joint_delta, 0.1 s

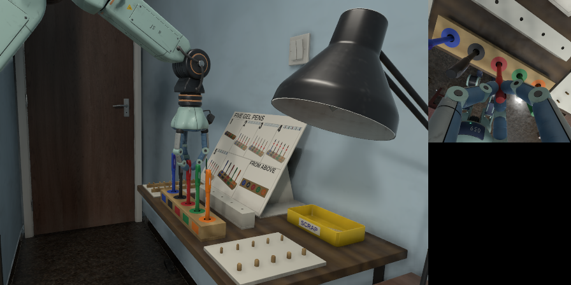R joints 2 15 94 1 59 99, 478 -13 142, -1 1 -100, -20 -98 -1, 6, tips 0 -11 145, 9 5 146, -10 7 146. Torso joints 155. Base. Camera 31 -698 309, 60 79 -13, 79 -61 2

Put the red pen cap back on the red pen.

R500505503500493500494t500503499i496497498m504498498 B500500500
